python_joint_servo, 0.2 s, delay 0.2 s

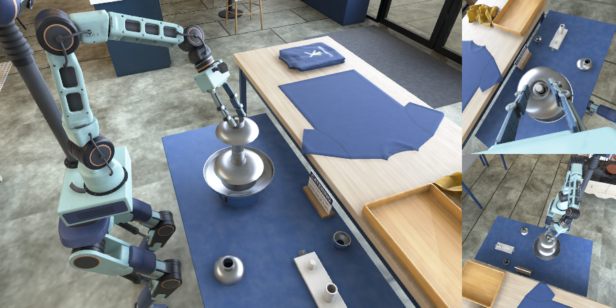R joints -36 2 -22 110 -33 56 76, 504 -11 383, 37 -38 -85, -72 -69 0, 49. Torso joints 303. Base. Camera 305 -819 991, 16 71 -68, 97 -25 -4
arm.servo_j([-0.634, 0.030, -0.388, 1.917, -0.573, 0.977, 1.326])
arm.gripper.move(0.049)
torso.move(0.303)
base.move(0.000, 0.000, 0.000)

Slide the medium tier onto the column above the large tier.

arm.servo_j([-0.632, 0.035, -0.388, 1.933, -0.579, 0.958, 1.337])
arm.gripper.move(0.044)
